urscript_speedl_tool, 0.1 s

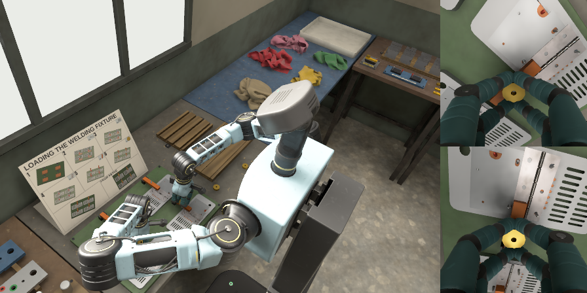R -33 1106 794, 0 100 0, -39 0 -92, 0, tips 19 -5 131, 19 7 131, -19 4 130, -19 -3 130. L -162 1105 609, 0 100 0, 15 0 -99, 0, tips 19 6 130, 19 -7 131, -19 -6 130, -19 6 131. Base. Camera 1139, 7 70 71, 99 -10 0

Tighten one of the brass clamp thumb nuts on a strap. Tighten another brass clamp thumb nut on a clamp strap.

speedl(in_tool([-0.004, 0.001, 0.001, 0.00, 0.01, -0.71]), a=5) # right
rq_move(239) # right
set_thumb([-0.001, -0.052, 0.006]) # right
set_index([0.000, 0.058, 0.014]) # right
set_middle([0.000, 0.058, 0.011]) # right
set_ring([0.000, -0.058, 0.011]) # right
speedl(in_tool([0.000, 0.000, 0.000, 0.00, 0.02, -0.72]), a=5) # left
rq_move(240) # left
set_thumb([0.004, 0.043, 0.009]) # left
set_index([0.000, -0.062, 0.015]) # left
set_middle([0.000, -0.053, 0.016]) # left
set_ring([0.000, 0.061, 0.010]) # left
set_base([0.000, 0.000, 0.00])
